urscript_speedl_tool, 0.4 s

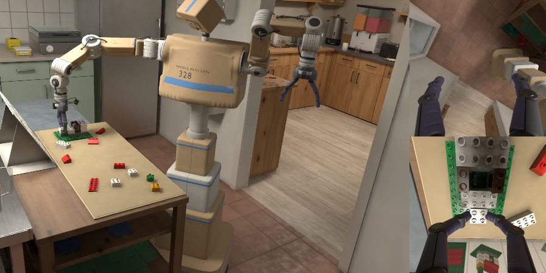R -641 770 1810, 2 100 -2, 57 -3 -82, 24, tips 0 -20 145, 0 22 146. L 432 448 1535, 0 100 0, -96 0 28, 126, tips 0 75 146, 0 -74 147. Base. Camera 831, 3 38 92, 100 -9 0

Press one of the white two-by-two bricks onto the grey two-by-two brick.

speedl(in_tool([0.002, 0.000, 0.015, 0.07, -0.02, 0.00]), a=5) # right
rq_move(236) # right
set_thumb([0.000, 0.000, 0.000]) # right
set_index([0.000, 0.000, 0.000]) # right
speedl(in_tool([-0.001, -0.002, 0.001, 0.00, 0.00, 0.00]), a=5) # left
rq_move(0) # left
set_thumb([0.000, 0.000, 0.000]) # left
set_index([0.000, 0.000, 0.000]) # left
set_base([0.000, 0.000, 0.000])
